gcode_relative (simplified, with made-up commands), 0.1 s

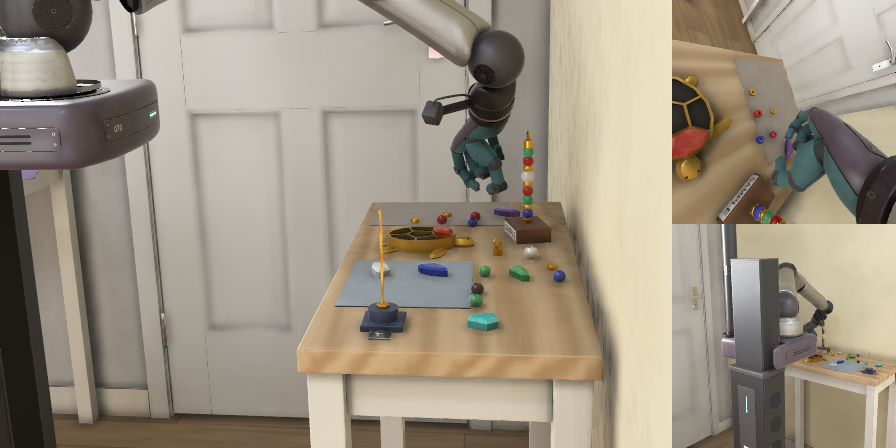R 604 273 50, 28 9 -95, -54 84 -8, 17, tips 17 24 107, 17 70 108, 6 43 74, -10 40 66, -21 39 59. Base. Camera 628 -1136 386, -17 95 -26, 98 17 -4

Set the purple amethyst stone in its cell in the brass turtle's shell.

G91 G1 X5.8 Y10.5 Z-0.7 A0.8 B2.1 C-7.4 S17.6
